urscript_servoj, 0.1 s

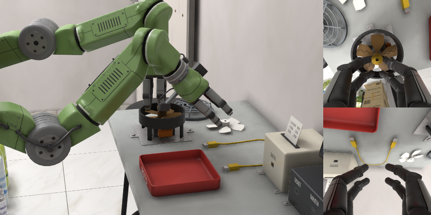R joints -4 14 31 88 36 -110 -55, 685 -151 122, 69 6 -73, -8 100 0, 36, tips 18 -26 147, 18 26 146, -18 26 146, -18 -26 147. L joints -18 20 76 14 125 141 -149, 578 35 86, 0 0 -100, -37 -93 0, 22, tips 18 19 147, 18 -20 147, -18 -13 146, -18 13 146. Torso joints 649. Base. Camera 211 -1291 609, 26 90 -36, 96 -28 0
servoj([-0.0749, 0.2468, 0.5492, 1.5414, 0.6252, -1.9182, -0.9551]) # right
rq_move(182) # right
set_thumb([0.018, -0.026, 0.147]) # right
set_index([0.018, 0.026, 0.146]) # right
set_middle([-0.018, 0.026, 0.146]) # right
set_ring([-0.018, -0.026, 0.147]) # right
servoj([-0.3163, 0.3460, 1.3257, 0.2455, 2.1835, 2.4641, -2.5937]) # left
rq_move(210) # left
set_thumb([0.018, 0.019, 0.147]) # left
set_index([0.018, -0.020, 0.147]) # left
set_middle([-0.018, -0.013, 0.146]) # left
set_ring([-0.018, 0.013, 0.146]) # left
set_torso([0.649])
set_base([0.000, 0.000, 0.0000])

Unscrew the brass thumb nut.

rq_move(181) # right
set_index([0.018, 0.027, 0.147]) # right
set_middle([-0.018, 0.027, 0.147]) # right
servoj([-0.3163, 0.3473, 1.3240, 0.2454, 2.1823, 2.4650, -2.5897]) # left
rq_move(244) # left
set_thumb([0.018, 0.004, 0.140]) # left
set_index([0.018, 0.002, 0.137]) # left
set_middle([-0.018, 0.002, 0.137]) # left
set_ring([-0.018, -0.002, 0.137]) # left
set_base([0.000, 0.000, 0.0001])
